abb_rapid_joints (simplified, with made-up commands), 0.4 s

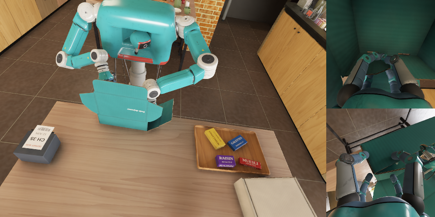R joints 23 31 -45 137 16 -86 33, 378 -91 923, 59 37 -72, 58 43 69, 72, tips 0 -42 122, 39 0 123, 0 44 123, -38 0 122. L joints 77 39 -82 89 -96 76 -67, 478 134 888, 0 -1 -100, -68 -73 0, 1, tips 0 6 124, 6 0 122, 0 -9 122, -8 0 123. Torso joints 479. Base. Camera 1056 166 1636, -66 5 -75, -8 99 13
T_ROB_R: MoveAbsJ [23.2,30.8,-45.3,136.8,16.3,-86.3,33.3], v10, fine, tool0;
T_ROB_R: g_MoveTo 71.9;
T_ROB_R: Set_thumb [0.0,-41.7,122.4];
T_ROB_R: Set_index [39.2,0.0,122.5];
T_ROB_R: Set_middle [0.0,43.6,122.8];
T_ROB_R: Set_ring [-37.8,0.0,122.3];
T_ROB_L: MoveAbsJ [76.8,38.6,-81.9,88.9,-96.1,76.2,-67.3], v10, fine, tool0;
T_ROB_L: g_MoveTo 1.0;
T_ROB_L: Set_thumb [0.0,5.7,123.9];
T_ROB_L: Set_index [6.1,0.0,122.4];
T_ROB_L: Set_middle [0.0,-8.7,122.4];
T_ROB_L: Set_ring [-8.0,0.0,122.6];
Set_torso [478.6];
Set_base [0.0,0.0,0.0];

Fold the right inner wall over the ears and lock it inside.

T_ROB_R: MoveAbsJ [34.6,27.0,-44.6,129.0,32.0,-103.3,29.9], v150, fine, tool0;
T_ROB_R: g_MoveTo 66.0;
T_ROB_R: Set_thumb [0.0,-41.5,122.3];
T_ROB_R: Set_index [38.4,0.0,122.4];
T_ROB_R: Set_middle [0.0,38.6,122.7];
T_ROB_R: Set_ring [-37.4,0.0,122.2];
T_ROB_L: MoveAbsJ [76.5,38.5,-81.9,88.8,-96.0,75.9,-67.7], v10, fine, tool0;
T_ROB_L: g_MoveTo 0.0;
T_ROB_L: Set_thumb [1.0,-22.3,101.9];
T_ROB_L: Set_index [-25.9,3.0,92.4];
T_ROB_L: Set_middle [2.0,19.3,101.4];
T_ROB_L: Set_ring [21.0,3.0,98.6];
Set_base [-0.2,0.0,0.0];
